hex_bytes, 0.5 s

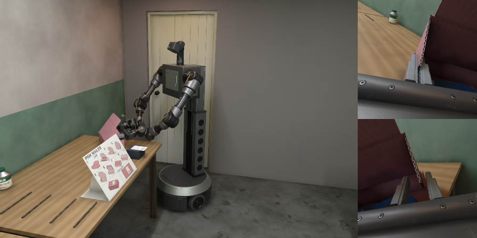R -586 719 2152, -92 6 -39, -39 6 92, 33. L -476 717 1931, -86 6 -50, -51 -5 86, 2. Base. Camera 816, 0 28 96, 100 -1 0

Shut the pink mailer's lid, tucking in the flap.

8068127B995B7EC7EBAC1800800800800800800FFD800800800
